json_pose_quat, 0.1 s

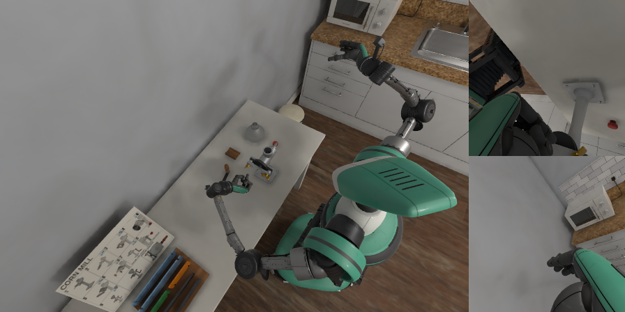R 405 -443 624, 96 6 -27, 6 -100 -2, 96, tips 15 -12 123, 21 106 124, 4 106 125, -13 107 122, -28 104 102. L 502 69 192, 10 -99 -14, 66 -4 75, 0, tips 21 -44 80, 17 -47 124, 6 -44 75, -10 -40 66, -22 -39 59. Base. Camera 157 447 1257, 38 -35 -86, -78 -62 -9
{"right": {"position": [0.405, -0.443, 0.624], "rotation": [0.028, -0.797, -0.016, -0.604], "gripper": 0.096, "thumb": [0.015, -0.012, 0.123], "index": [0.021, 0.106, 0.124], "middle": [0.004, 0.106, 0.125], "ring": [-0.013, 0.107, 0.122], "little": [-0.028, 0.104, 0.102]}, "left": {"position": [0.502, 0.069, 0.192], "rotation": [0.625, 0.694, 0.298, -0.198], "gripper": 0.000, "thumb": [0.021, -0.044, 0.080], "index": [0.017, -0.047, 0.124], "middle": [0.006, -0.044, 0.075], "ring": [-0.010, -0.040, 0.066], "little": [-0.022, -0.039, 0.059]}, "base": [0.000, 0.000, 0.000]}

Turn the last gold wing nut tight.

{"right": {"position": [0.405, -0.443, 0.625], "rotation": [0.028, -0.796, -0.017, -0.604]}, "left": {"position": [0.508, 0.060, 0.193], "rotation": [0.630, 0.693, 0.292, -0.194], "index": [0.018, -0.047, 0.124], "middle": [0.006, -0.043, 0.075], "ring": [-0.010, -0.040, 0.067], "little": [-0.022, -0.038, 0.060]}}
